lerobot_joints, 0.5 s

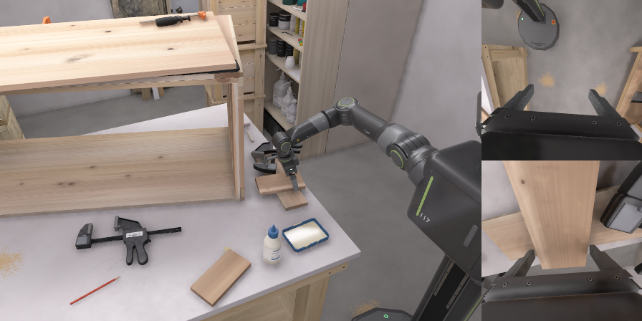R joints -18 83 93 -94 88 10, 281 -599 963, -26 5 -97, -20 -98 0, 110. L joints 12 147 130 145 -69 25, 310 319 1285, 0 0 -100, 0 100 0, 110. Torso joints 792. Camera 928 413 1998, -30 -73 -62, -92 39 -2
{"right_j1.pos": -17.6, "right_j2.pos": 83.1, "right_j3.pos": 92.9, "right_j4.pos": -94.4, "right_j5.pos": 88.1, "right_j6.pos": 9.9, "right_grip.pos": 100, "left_j1.pos": 12.4, "left_j2.pos": 146.5, "left_j3.pos": 129.7, "left_j4.pos": 145.0, "left_j5.pos": -68.6, "left_j6.pos": 25.1, "left_grip.pos": 100, "t1.pos": 792.5}

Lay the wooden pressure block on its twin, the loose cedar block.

{"right_j1.pos": -17.8, "right_j2.pos": 82.0, "right_j3.pos": 92.6, "right_j4.pos": -95.3, "right_j5.pos": 87.7, "right_j6.pos": 9.5, "right_grip.pos": 100, "left_j1.pos": 12.4, "left_j2.pos": 146.6, "left_j3.pos": 129.7, "left_j4.pos": 145.0, "left_j5.pos": -68.6, "left_j6.pos": 25.1, "left_grip.pos": 100, "t1.pos": 792.5}
